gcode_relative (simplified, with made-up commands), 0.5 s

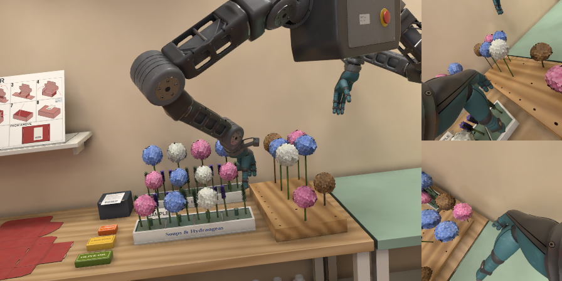R 250 -395 340, -25 49 -84, 77 -43 -48, 96, tips 15 -12 123, 21 106 124, 4 106 125, -13 107 122. L 293 118 185, 2 -9 -100, -50 86 -9, 83, tips 15 2 125, 24 -95 125, 6 -96 125, -10 -40 66. Base. Camera -634 1067 617, 74 -64 -21, -67 -74 -11

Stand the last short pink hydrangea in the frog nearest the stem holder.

T2 G91 G1 X-101.3 Y-52.9 Z11.0 A3.4 B0.3 C-16.7 S83.5
